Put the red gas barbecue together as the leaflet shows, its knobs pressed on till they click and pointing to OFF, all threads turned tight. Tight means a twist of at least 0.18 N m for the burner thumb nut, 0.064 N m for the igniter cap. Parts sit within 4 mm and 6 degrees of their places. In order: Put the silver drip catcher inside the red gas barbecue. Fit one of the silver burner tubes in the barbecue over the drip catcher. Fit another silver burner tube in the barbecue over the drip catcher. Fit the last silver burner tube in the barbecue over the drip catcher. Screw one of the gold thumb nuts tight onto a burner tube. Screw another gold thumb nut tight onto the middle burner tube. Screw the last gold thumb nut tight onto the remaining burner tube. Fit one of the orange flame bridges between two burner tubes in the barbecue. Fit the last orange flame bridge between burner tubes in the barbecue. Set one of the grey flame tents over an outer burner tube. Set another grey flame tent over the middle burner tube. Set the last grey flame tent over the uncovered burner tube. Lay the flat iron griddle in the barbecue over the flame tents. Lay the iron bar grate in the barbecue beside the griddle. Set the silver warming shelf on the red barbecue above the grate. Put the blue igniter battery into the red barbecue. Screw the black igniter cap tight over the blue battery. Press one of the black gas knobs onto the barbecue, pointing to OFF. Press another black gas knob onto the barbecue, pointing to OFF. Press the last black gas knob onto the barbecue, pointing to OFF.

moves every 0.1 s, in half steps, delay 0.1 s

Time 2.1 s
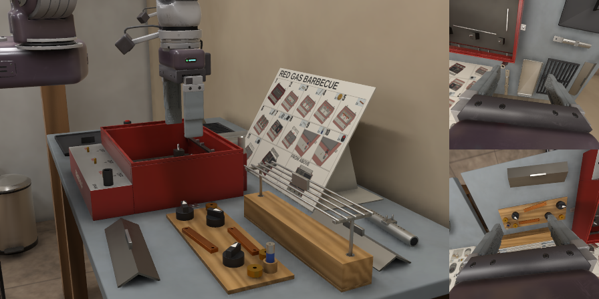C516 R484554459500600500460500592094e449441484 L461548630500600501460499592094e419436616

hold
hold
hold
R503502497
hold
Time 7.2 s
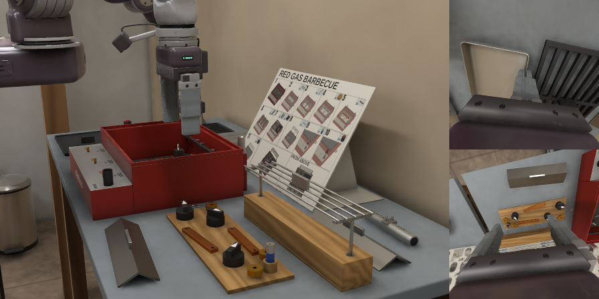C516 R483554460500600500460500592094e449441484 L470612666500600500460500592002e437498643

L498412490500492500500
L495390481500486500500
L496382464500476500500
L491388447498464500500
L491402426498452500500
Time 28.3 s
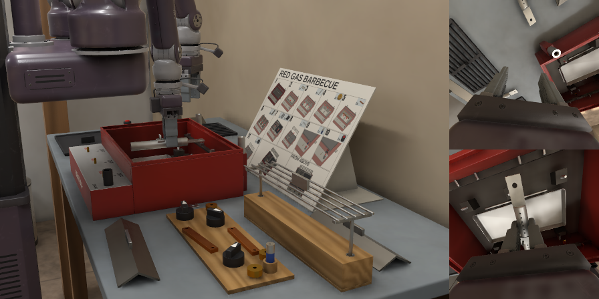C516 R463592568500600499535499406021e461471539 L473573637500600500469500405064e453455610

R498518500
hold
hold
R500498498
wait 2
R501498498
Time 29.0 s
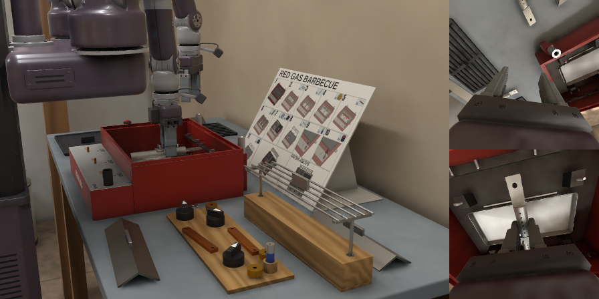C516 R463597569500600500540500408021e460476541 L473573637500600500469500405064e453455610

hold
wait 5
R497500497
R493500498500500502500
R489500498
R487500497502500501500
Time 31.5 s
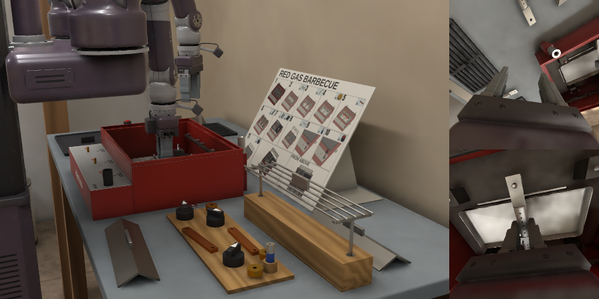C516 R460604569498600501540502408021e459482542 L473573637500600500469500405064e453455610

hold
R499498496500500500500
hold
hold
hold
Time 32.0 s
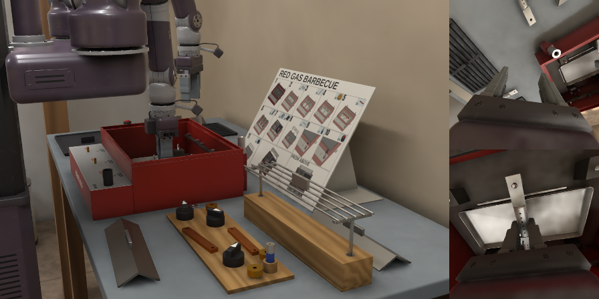C516 R460604569499600501540501408021e459482542 L473574637500600500469500405064e453455610

hold
hold
R500498498500500500513 L510502498500516500500
R500494498 L522504497500536500500
R500478498 L534508494500556500500
R499458496498500499530 L541512492500570498500
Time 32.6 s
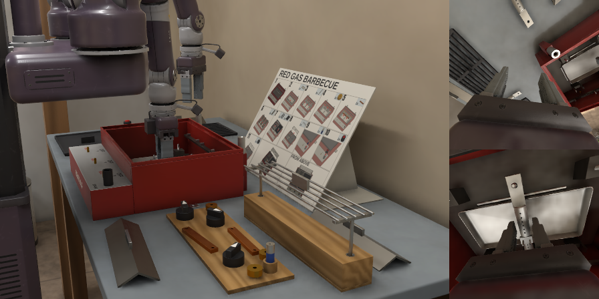C516 R460604569499600501540501408034e459482542 L475574637500600500457500410064e455456609

R501438494 L545512491501576498500
R507424488500504498500 L546512493501576498500
R525422467500514500500 L546512493500578500500
R546428444498526500500 L546510493500578500500
R562444425498534500500 L548512493500576498500
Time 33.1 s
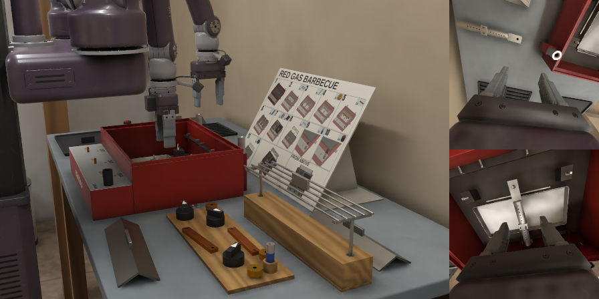C516 R462587566500600501536501407064e460466537 L488578636500600500408500460064e462462608

R570464415498538500500 L548512493500576498500
R571480409498542500500 L546512493500578500500
R573488409498544499500 L546514493500578500500
R575492408498548499500 L548514493500578498500
R574494406498550499500 L546516493500576498500
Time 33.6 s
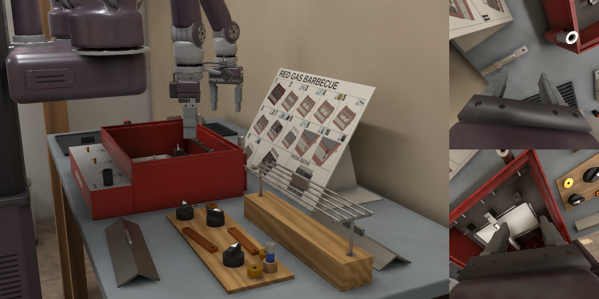C516 R481578544499600501500501400064e474454524 L501582635499600500405499532064e469470606

R574494406500554498500 L546520493500576498500
R572496407498556499500 L546526493500576498500
R574496406498558499500 L544536494501570498500
R574494406498560499500 L538546495501560498500
R575494408498560499500 L524542496500536498500
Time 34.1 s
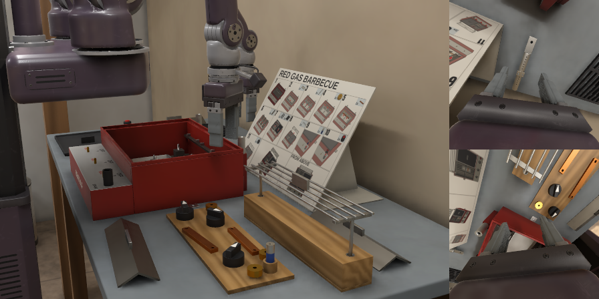C516 R502577520499600500451500413064e491451508 L514589634499600500450500586064e476482604

R575494408498560499500 L508534498500514500500
R574494406498558499500 L500518498
R574494406498556499500 L498504499501500498500
R574494406498552499500
R574494406498548499500
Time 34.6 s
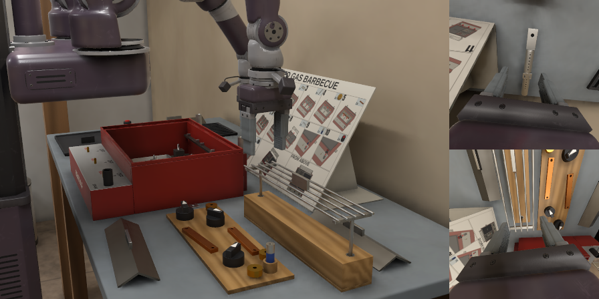C516 R522575496499600501413499451064e503451488 L517597633500600500465500594064e478490604

R576494406498546499500
R575494408498544499500
R570494413498540499500
R565494419498538499500
R549494437498530499500
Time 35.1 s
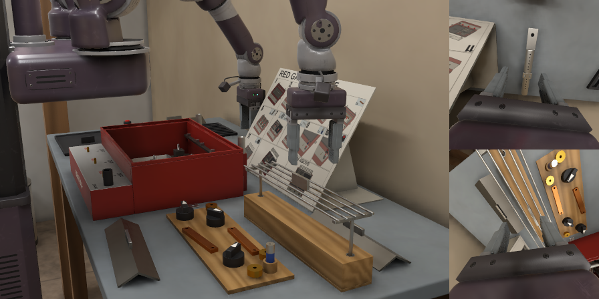C516 R542574472499600501400499491064e511454471 L517597633500600500465500594064e478490604

R531496460498520499500
R516498480
hold
hold
hold
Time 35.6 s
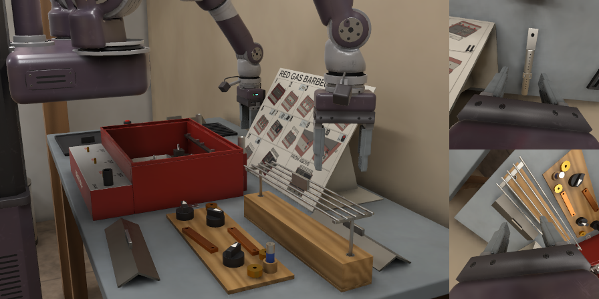C516 R551573462499600500400499507064e514457465 L517597633500600500465500594064e478490604

hold
hold
R496498501
hold
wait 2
L497510503500496500476
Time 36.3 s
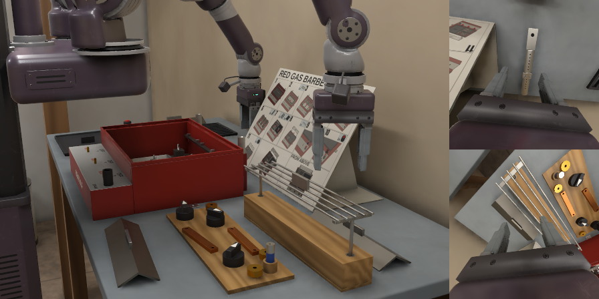C516 R550573462500600500400500507064e514457465 L517597633500600500465500594064e478490604

L494522508500492500500
L491532513500490500500
L493538512500490500500
L495542505500494500500
L496540501
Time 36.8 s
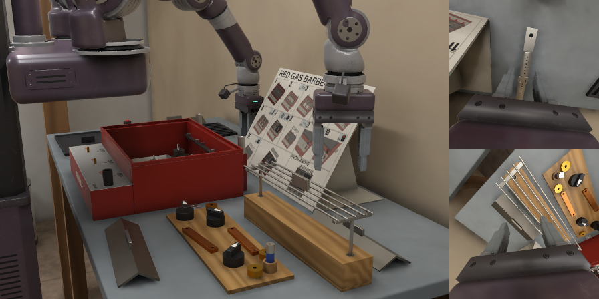C516 R550573462500600500400500507064e514457465 L516604636500600500459500591040e477498606

L498534500
L498528499
L498518499
L498508500
hold
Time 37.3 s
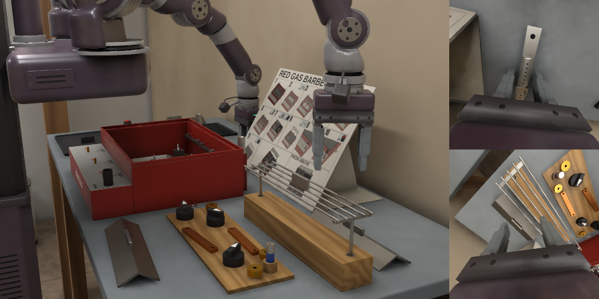C516 R550573462500600500400500507064e514457465 L516613636499600500458500591040e477507605

hold
L498498499500500500460
hold
hold
hold
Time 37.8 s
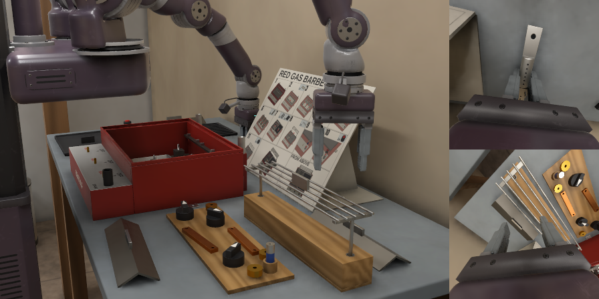C516 R550573462500600500400500507064e514457465 L516613636500600500458500591021e477508605

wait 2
L498480499
L498462499
L500454500
L498458499
L498472500
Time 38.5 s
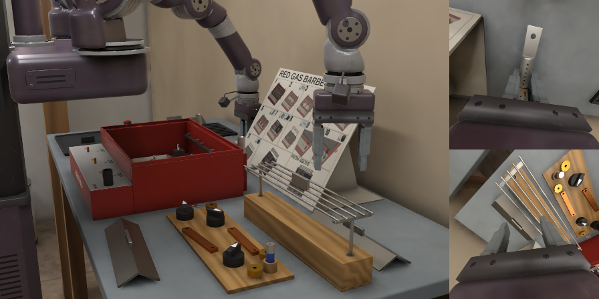C516 R550573462500600500400500507064e514457465 L516607636500600500458500591021e477501606

hold
hold
hold
hold
B495505500
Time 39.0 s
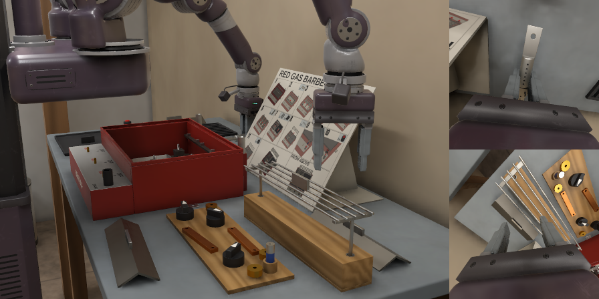C516 R550573462500600500400500507064e514457465 L516604636499600500458500591021e477498606

B486513500
B476522499
B467530499
B461536499
B457540499
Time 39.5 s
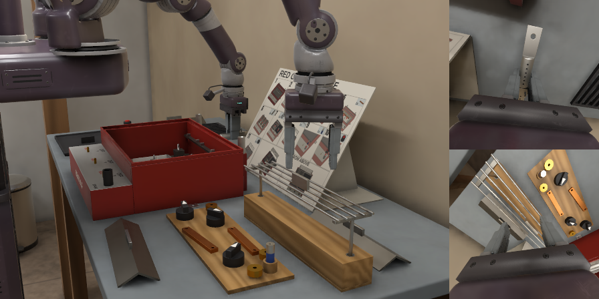C516 R535573467500600500400500507064e501456470 L501604641499600500458500591021e465497610

B455541499
B455540499
L501498498 B459538500
B464534500
B471527499
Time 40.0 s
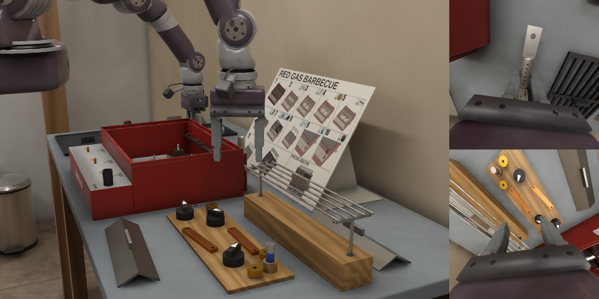C516 R504573477500600500400500507064e471457480 L471604651500600500459500591021e435498620

B480518499
B490509500
hold
hold
hold
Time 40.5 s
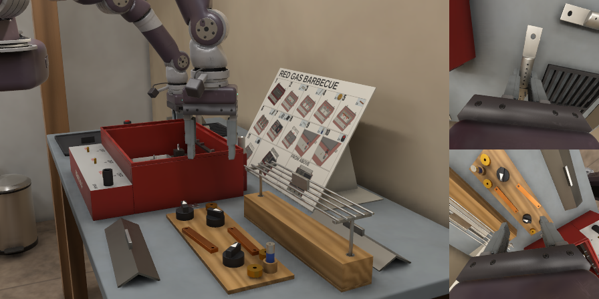C516 R495573480500600500400500507064e459457484 L462604654500600500459500591021e423498624

hold
hold
hold
hold
hold
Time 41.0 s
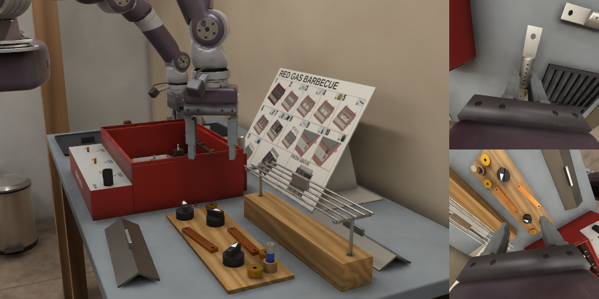C516 R495573480500600500400500507064e459457484 L462604654500600500459500591021e423498624

L499472496500502500500
L498444492500506498500
L501416477500518500500
L502400456500532500500
L504408429500552500500
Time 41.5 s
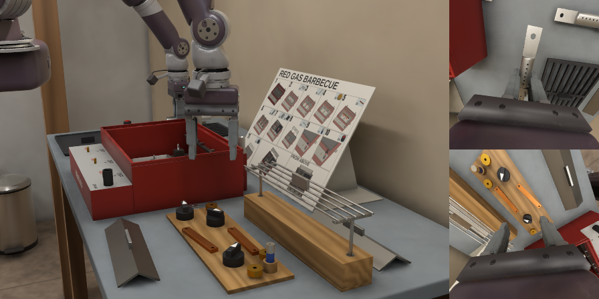C516 R495573481500600500400500507064e459457484 L463591651500600501468500595021e423487623

L507428410499570502500
L509452401499578502500
L508472397498582500500
L508486397498582500500
L509494399498582500500
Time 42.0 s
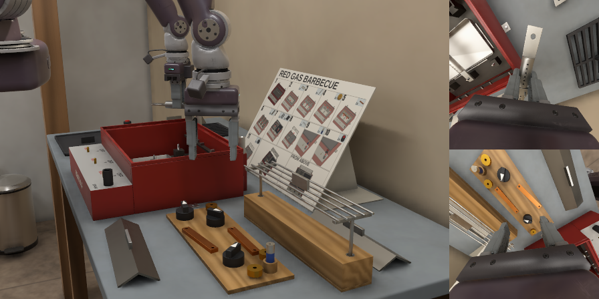C516 R495573480500600500400500507064e459457484 L465577626500600501534499594021e424467608

L507502400498584500500
L507508400498584500500
L507514400498582500500
L507516402498582499500
L507518402498584499500
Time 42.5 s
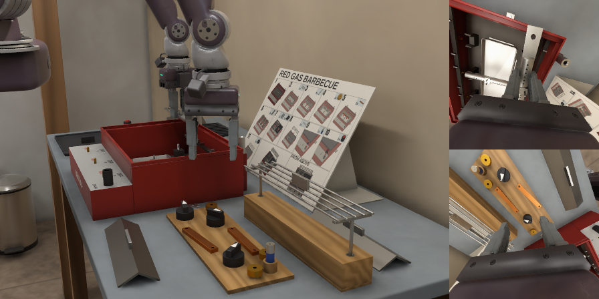C516 R495573480500600500400500507064e459457484 L468579598499600501590500543021e428465592

L507518402498582500500
L507518402498582500500
L507516402498584499500
L507518402498584499500
L509518401498582499500
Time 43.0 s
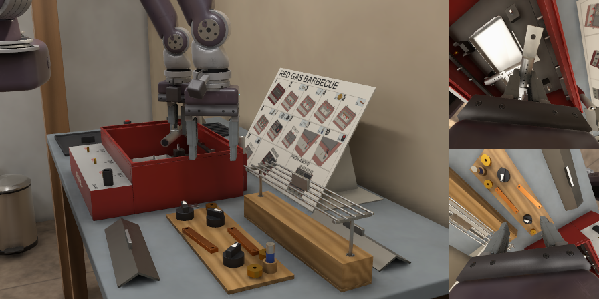C516 R495573480500600500400500507064e459457484 L471584571500600501594501466021e431469575

L507520400498582499500
L507522402498582499500
L506532414498570500500
L505540433498554500500
L501540463498532499500
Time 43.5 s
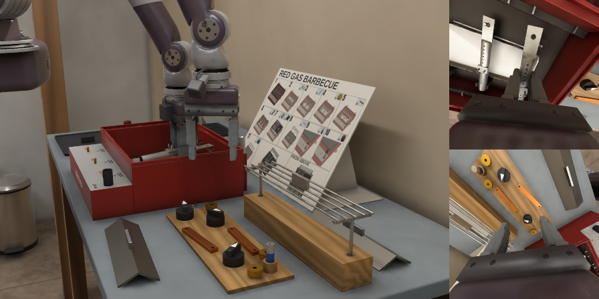C516 R495573480500600500400500507064e459457484 L474592546499600501550501413021e432479558

L499532486500514498500
L497518497
hold
hold
hold
hold
